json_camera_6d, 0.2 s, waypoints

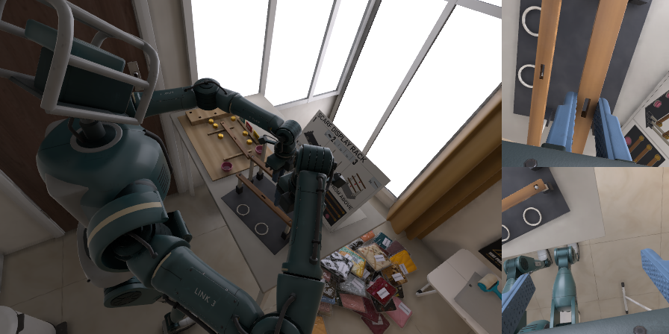R 103 132 621, -7 68 73, 49 66 -57, 110. L 98 36 895, -8 67 74, 74 -45 49, 19. Base. Camera 869, 8 -67 -74
{"right": {"position": [0.103, 0.132, 0.621], "rotation": [0.867, -0.318, 0.384, 0.492, 0.661, -0.566], "gripper": 0.110}, "left": {"position": [0.098, 0.036, 0.895], "rotation": [-0.664, -0.587, 0.464, 0.744, -0.453, 0.491], "gripper": 0.019}, "base": [0.000, 0.000, 0.000]}

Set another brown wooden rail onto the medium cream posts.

{"right": {"position": [0.103, 0.132, 0.621], "rotation": [0.868, -0.323, 0.377, 0.492, 0.664, -0.563], "gripper": 0.110}, "left": {"position": [0.098, 0.039, 0.897], "rotation": [-0.665, -0.591, 0.457, 0.743, -0.456, 0.490], "gripper": 0.000}, "base": [0.000, 0.000, 0.000]}
